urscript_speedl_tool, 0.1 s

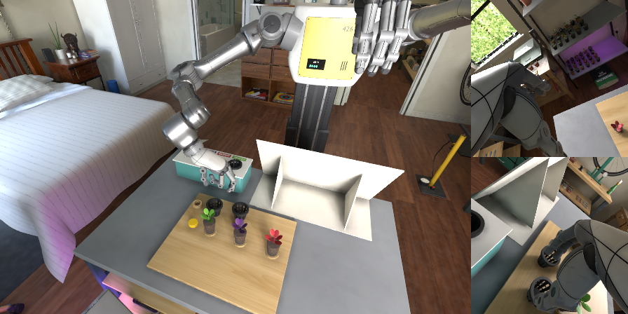R -57 558 593, 1 100 1, 95 -1 -31, 68, tips 12 9 134, 26 93 136, 7 93 135, -11 43 71. L 217 108 444, 0 100 0, 21 0 98, 104, tips 9 10 133, 25 -112 135, 6 -113 135, -11 -113 131. Base. Camera 681, 0 60 80, 100 0 0

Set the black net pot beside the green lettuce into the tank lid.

speedl(in_tool([-0.054, -0.002, 0.106, 0.00, 0.00, 0.00]), a=5) # right
rq_move(82) # right
set_thumb([0.000, 0.000, 0.000]) # right
set_index([0.000, 0.000, 0.000]) # right
set_middle([0.000, 0.000, 0.000]) # right
set_ring([0.000, 0.000, 0.000]) # right
speedl(in_tool([-0.002, -0.003, 0.001, 0.00, 0.00, 0.00]), a=5) # left
rq_move(0) # left
set_thumb([0.000, 0.000, 0.000]) # left
set_index([0.000, 0.000, 0.000]) # left
set_middle([0.000, 0.000, 0.000]) # left
set_ring([0.000, 0.000, 0.000]) # left
set_base([0.000, 0.000, 0.00])
